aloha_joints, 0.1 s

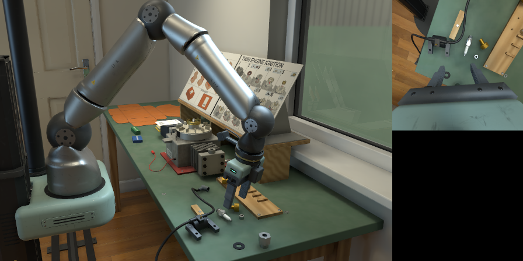R joints 12 35 -29 106 25 59 5, 429 -238 100, -13 21 -97, 86 51 0, 62. Torso joints 486. Base. Camera 42 -991 539, 33 90 -29, 94 -35 0
[0.213, 0.619, -0.501, 1.843, 0.435, 1.027, 0.084, 0.57, 0.486, 0.000, 0.000, 0.000]

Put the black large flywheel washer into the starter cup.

[0.339, 0.710, -0.490, 1.737, 0.440, 1.077, -0.008, 0.57, 0.486, 0.000, 0.000, 0.000]
